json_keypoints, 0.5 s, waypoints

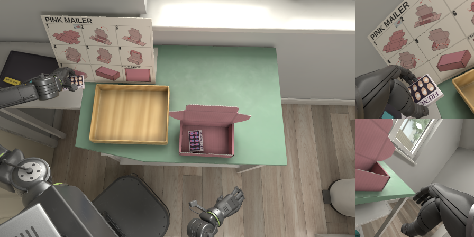R 482 -237 848, 45 7 -89, 87 -24 43, 55, tips 13 6 104, 17 73 105, 4 74 106, -11 74 102, -23 74 92. L 328 511 898, 6 -2 -100, -55 -84 -1, 53, tips 12 -5 105, 20 -70 105, 5 -71 104, -9 -35 48, -18 -34 43. Base. Camera 349 -101 1829, 19 21 -96, 73 -69 0
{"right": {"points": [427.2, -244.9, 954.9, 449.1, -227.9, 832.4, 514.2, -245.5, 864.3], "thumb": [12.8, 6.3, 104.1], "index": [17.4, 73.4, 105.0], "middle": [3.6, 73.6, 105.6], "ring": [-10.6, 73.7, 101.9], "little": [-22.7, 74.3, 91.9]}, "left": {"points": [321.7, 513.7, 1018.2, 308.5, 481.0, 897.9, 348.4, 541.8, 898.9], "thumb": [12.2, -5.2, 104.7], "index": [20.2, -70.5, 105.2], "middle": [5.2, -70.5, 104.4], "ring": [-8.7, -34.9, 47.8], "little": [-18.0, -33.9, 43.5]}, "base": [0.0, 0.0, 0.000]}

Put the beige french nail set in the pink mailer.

{"right": {"points": [427.5, -245.1, 954.7, 449.4, -228.0, 832.2, 514.3, -245.5, 864.0], "thumb": [13.0, 6.3, 103.6], "index": [17.5, 72.6, 105.1], "middle": [3.6, 73.5, 105.6], "little": [-23.5, 74.7, 91.2]}, "left": {"points": [408.3, 350.3, 1017.7, 381.1, 344.5, 897.4, 438.3, 355.7, 898.1], "thumb": [13.4, -27.3, 102.7], "index": [19.6, -60.2, 104.3], "middle": [4.8, -59.4, 102.5], "ring": [-8.8, -35.1, 47.5], "little": [-17.6, -33.9, 43.5]}, "base": [0.0, 0.1, 0.000]}
